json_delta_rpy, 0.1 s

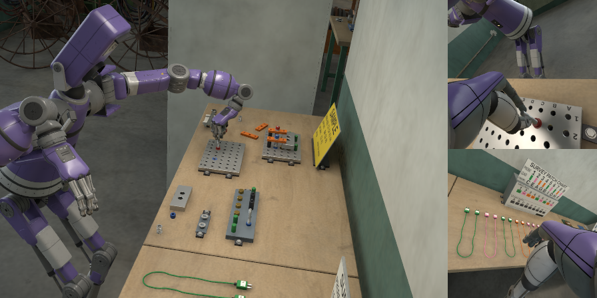R 376 -407 318, 0 0 -100, 92 -38 0, 96, tips 15 -12 123, 21 106 124, 4 106 125, -13 107 122. L 449 482 84, 0 1 -100, 59 81 0, 2, tips 16 -35 124, 16 -59 125, 7 -45 62, -10 -43 56. Base. Camera 939 -1138 954, -24 84 -48, 95 31 7

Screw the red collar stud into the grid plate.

{"left": {"rotation": {"roll": -0.1, "pitch": -0.1, "yaw": 11.7}, "grip": 0.08, "thumb": {"thumb_x": -0.6, "thumb_y": 1.5, "thumb_z": -0.3}, "index": {"index_x": -0.4, "index_y": -1.7, "index_z": -0.2}, "middle": {"middle_x": 0.0, "middle_y": 0.5, "middle_z": 2.0}, "ring": {"ring_x": 0.0, "ring_y": 1.0, "ring_z": 3.0}}}
